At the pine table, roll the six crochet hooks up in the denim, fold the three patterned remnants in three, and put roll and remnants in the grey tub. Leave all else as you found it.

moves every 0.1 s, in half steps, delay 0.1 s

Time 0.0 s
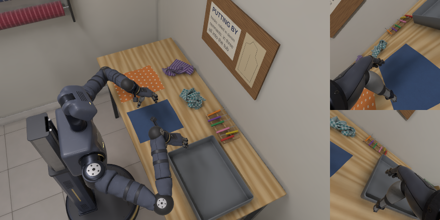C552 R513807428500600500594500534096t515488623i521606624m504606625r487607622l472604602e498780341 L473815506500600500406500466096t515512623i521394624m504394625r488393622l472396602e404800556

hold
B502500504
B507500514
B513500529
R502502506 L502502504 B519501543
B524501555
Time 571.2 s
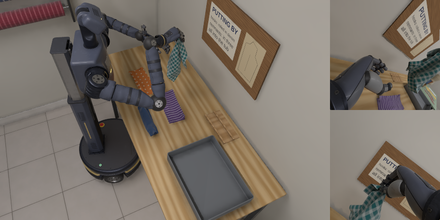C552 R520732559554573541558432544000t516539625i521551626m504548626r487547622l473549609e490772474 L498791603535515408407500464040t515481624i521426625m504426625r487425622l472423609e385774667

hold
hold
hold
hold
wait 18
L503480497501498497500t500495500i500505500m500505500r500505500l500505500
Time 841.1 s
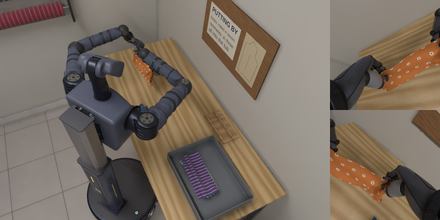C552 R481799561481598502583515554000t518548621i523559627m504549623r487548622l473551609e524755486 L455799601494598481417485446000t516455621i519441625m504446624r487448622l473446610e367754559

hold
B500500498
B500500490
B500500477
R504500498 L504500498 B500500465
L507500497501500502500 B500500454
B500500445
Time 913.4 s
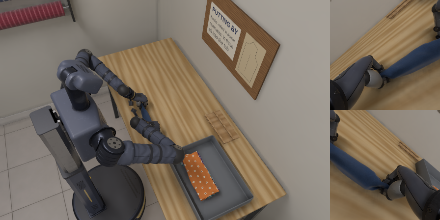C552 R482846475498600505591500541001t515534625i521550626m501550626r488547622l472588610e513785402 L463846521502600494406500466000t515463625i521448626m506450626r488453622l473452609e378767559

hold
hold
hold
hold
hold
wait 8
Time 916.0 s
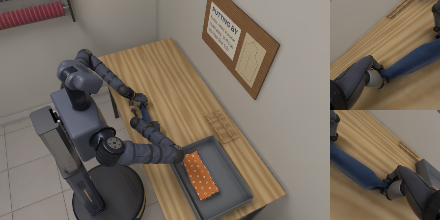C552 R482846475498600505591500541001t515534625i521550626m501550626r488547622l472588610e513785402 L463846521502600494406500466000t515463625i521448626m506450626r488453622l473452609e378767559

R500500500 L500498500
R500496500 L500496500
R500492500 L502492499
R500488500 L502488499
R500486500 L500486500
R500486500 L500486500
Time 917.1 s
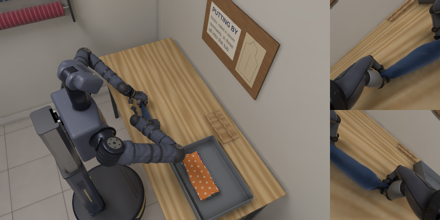C552 R482841476498600505591500541001t515534625i521550626m501550626r488547622l472588610e513783403 L464841521502600494406500467000t515463625i521448626m506450626r488453622l473452609e377765560

R498488501 L500488500
R500490500 L502490499
R500492500 L501492497
hold
L500498500
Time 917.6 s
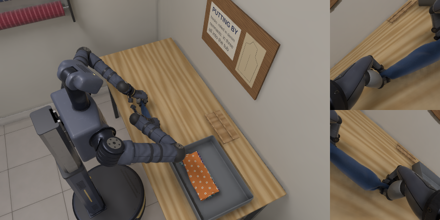C552 R482838476498600505591500541001t515534625i521550626m501550626r488547622l472588610e514782403 L464838521502600494406500467000t515463625i521448626m506450626r488453622l473452609e377764560

hold
hold
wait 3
R500492500 L500492500
R503486501 L500486500
R505478502e508484503 L503478501500498500500
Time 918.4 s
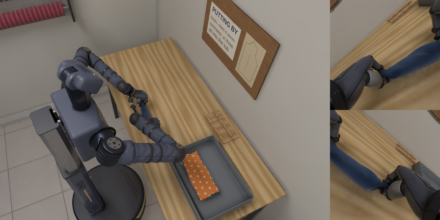C552 R481838476498600505591500541001t515534625i521550626m501550626r488547622l472588610e514782403 L464838521502600494406500467000t515463625i521448626m506450626r488453622l473452609e376764560

R507472501e510480502 L505472502
R508470503500498500500 L507472501500498500500
R510472502 L507474501
R510474504500498500500 L507474501500498500500
R512476504 L507476501
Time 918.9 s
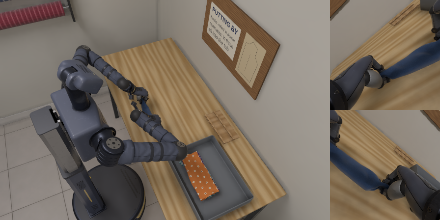C552 R484830477498600505591500542001t515534625i521550626m501550626r488547622l472588610e516777403 L465830521502600494406500465000t515463625i521448626m506450626r488453622l473452609e377761561

R512478504500496500500 L510478502500498500500
R515480505500496500500 L510478502500496500500
R517480504500496500500 L512480502500494500500
R519480505500496500500 L514480503500494500500
R519482505500494500500 L514482503
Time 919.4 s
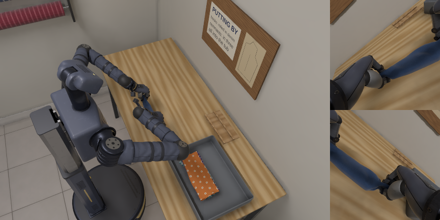C552 R487825478498600505589500545001t515534625i521550626m501550626r488547622l472588610e518774402 L468825522503600494407500462000t515463625i521448626m506450626r488453622l473452609e378760561

R522482506e511478489 L514482503500496500500
R524482505500496500500e510478487 L516484502500494500500
R525484507500494500500e509482485 L517484504
R526486506e507484486 L519484503500496500500e520490502
R528488505500496500500 L518486501500496500500
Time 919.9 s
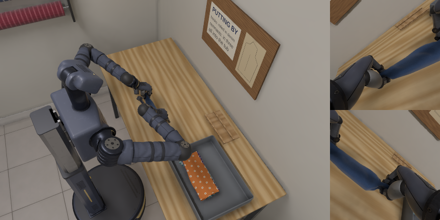C552 R494820480497600505587500550001t515534625i521550626m501550626r488547622l472588610e520768398 L472820523503600494409500458000t515463625i521448626m506450626r488453622l473452609e383758562

R524490505 L516490502500496500500
R517492504500498500500 L512494502
R508496503 L506496500502498499500
hold
L500500500500500500500
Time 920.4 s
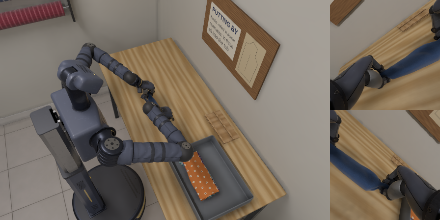C552 R499818481497600505586500551001t515534625i521550626m501550626r488547622l472588610e521766396 L476818523503600495410500456000t515463625i521448626m506450626r488453622l473452609e386757561

hold
hold
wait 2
B500500499
B500500498
B500500497
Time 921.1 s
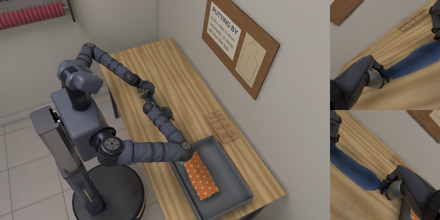C552 R499818481497600505586500551001t515534625i521550626m501550626r488547622l472588610e521766396 L476818523503600495410500456000t515463625i521448626m506450626r488453622l473452609e386757561

B501500496
B501500496
B500500495
B500500494
B501500494
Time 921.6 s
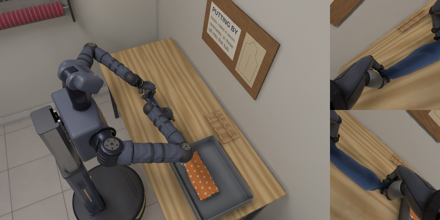C552 R500818479497600505587500550001t515534625i521550626m501550626r488547622l472588610e521766394 L478818522503600495410500457000t515463625i521448626m506450626r488453622l473452609e389757562

B501500494
L500500500 B501500493
B501500493
B501500492
B501500492
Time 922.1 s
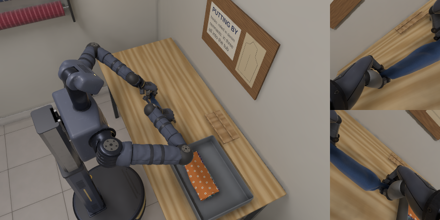C552 R502818477497600505588500548001t515534625i521550626m501550626r488547622l472588610e520766391 L480818520503600495409500459000t515463625i521448626m506450626r488453622l473452609e393757562

B501500492
B501500492
B501500491
B501500491
B501500491
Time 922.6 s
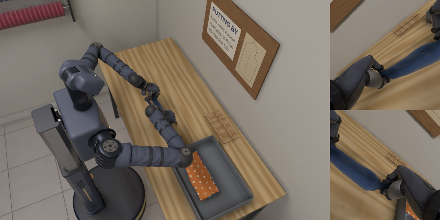C552 R503818474498600505589500545001t515534625i521550626m501550626r488547622l472588610e520766388 L484818518502600494408500462000t515463625i521448626m506450626r488453622l473452609e397757562

B501500491
B501500491
B501500491
B501500491
B501500492
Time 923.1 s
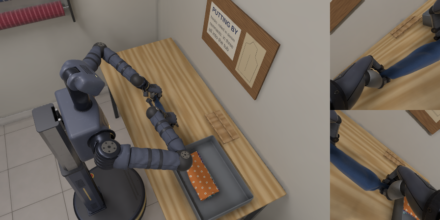C552 R506818471498600505591500542001t515534625i521550626m501550626r488547622l472588610e519766384 L487818515502600494406500465000t515463625i521448626m506450626r488453622l473452609e402757563

B501500492
B501500493
B501500493
B501500493
B501500493
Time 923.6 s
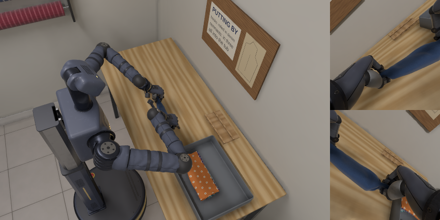C552 R507818468498600505592500539001t515534625i521550626m501550626r488547622l472588610e518766381 L490818513502600494405500468000t515463625i521448626m506450626r488453622l473452609e407757563

B500500494
B500500495
B501500496
B501500497
B500500497
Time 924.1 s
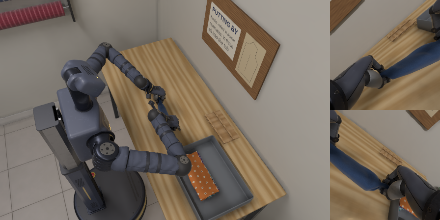C552 R509818465498600505593500537001t515534625i521550626m501550626r488547622l472588610e518766379 L492818511502600494405500470000t515463625i521448626m506450626r488453622l473452609e410757563

B500500497
hold
hold
hold
B500500500
B500500499
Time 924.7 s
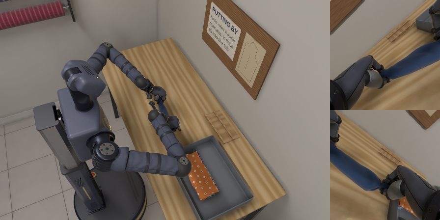C552 R509818465498600505593500536001t515534625i521550626m501550626r488547622l472588610e518766378 L493818511502600494404500471000t515463625i521448626m506450626r488453622l473452609e411757563

B500500498
B501500497
B501500496
B500500495
B500500495
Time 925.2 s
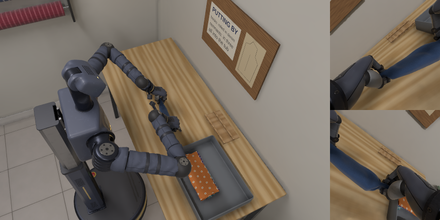C552 R510818464498600505593500536001t514534625i521550626m501550626r488547622l472588610e517766377 L494818510502600494404500472000t515463625i521448626m506450626r488453622l473452609e413757563

B501500495
B501500494
B501500493
B501500493
B501500493
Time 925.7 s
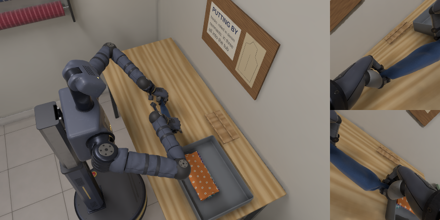C552 R511818461498600505594500533001t514534625i521550626m501550626r488547622l472588610e517766375 L497818508502600494403500474000t516463625i521448626m506450626r488453622l473452609e416757562

B501500492
B501500492
B501500491
B501500491
B501500491
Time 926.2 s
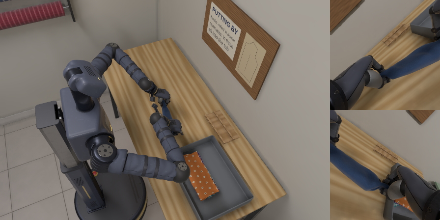C552 R513818458498600505595500530001t514534625i521550626m501550626r488547622l472588610e515766371 L500818505502600494403500477000t516463625i521448626m506450626r488453622l473452609e422757562

B501500492
B501500491
B501500491
B501500491
B501500492
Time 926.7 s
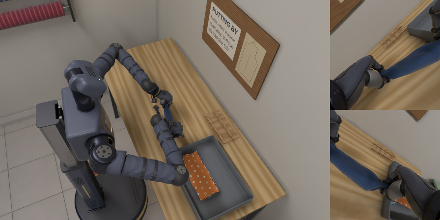C552 R514818455499600505596500527001t514534625i521550626m501550626r488547622l472588610e514766368 L503818502501600494402500480000t516463625i521448626m506450626r488453622l473452609e426757562

B501500492
B501500492
B501500492
B501500492
B501500493
